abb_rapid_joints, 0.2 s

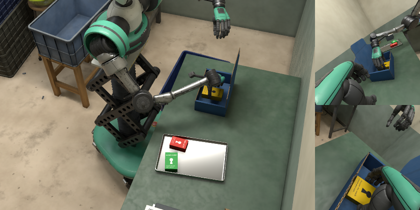R joints 44 18 -44 85 69 -82 -54, 461 8 888, 0 -1 -100, -10 100 -1, 64, tips 15 7 125, 22 85 126, 4 86 126, -12 86 122, -27 85 109. L joints -22 69 22 114 125 -57 -56, 395 271 1016, 10 -43 -90, -50 76 -42, 45, tips 15 -17 124, 21 -77 125, 4 -77 125, -12 -77 121, -28 -79 109. Torso joints 311. Base. Camera 776 -1335 2409, -27 58 -77, 92 39 -3
T_ROB_R: MoveAbsJ [43.8,17.7,-44.2,84.9,69.0,-81.7,-53.6], vmax, fine, tool0;
T_ROB_R: g_MoveTo 63.8;
T_ROB_R: Set_thumb [14.9,6.8,124.6];
T_ROB_R: Set_index [21.7,85.2,125.9];
T_ROB_R: Set_middle [3.6,86.0,125.8];
T_ROB_R: Set_ring [-12.5,85.7,121.7];
T_ROB_R: Set_little [-27.4,84.9,109.1];
T_ROB_L: MoveAbsJ [-22.3,69.0,22.5,114.0,124.6,-56.8,-56.4], vmax, fine, tool0;
T_ROB_L: g_MoveTo 45.2;
T_ROB_L: Set_thumb [14.9,-16.7,124.1];
T_ROB_L: Set_index [20.9,-76.7,125.4];
T_ROB_L: Set_middle [3.7,-77.0,125.1];
T_ROB_L: Set_ring [-12.3,-77.4,121.4];
T_ROB_L: Set_little [-27.5,-79.4,109.0];
Set_torso [310.7];
Set_base [0.0,0.0,0.0];

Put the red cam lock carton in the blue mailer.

T_ROB_R: MoveAbsJ [46.1,18.0,-43.0,87.5,70.2,-85.0,-50.5], vmax, fine, tool0;
T_ROB_R: g_MoveTo 63.1;
T_ROB_R: Set_thumb [14.7,7.4,124.6];
T_ROB_R: Set_index [21.6,84.5,125.9];
T_ROB_R: Set_middle [3.6,85.6,125.8];
T_ROB_R: Set_ring [-12.5,86.0,121.7];
T_ROB_R: Set_little [-27.1,84.9,109.1];
T_ROB_L: g_MoveTo 44.9;
T_ROB_L: Set_thumb [15.0,-16.8,123.9];
T_ROB_L: Set_index [20.9,-76.4,125.4];
T_ROB_L: Set_ring [-12.2,-77.5,121.4];
T_ROB_L: Set_little [-28.0,-78.8,109.3];
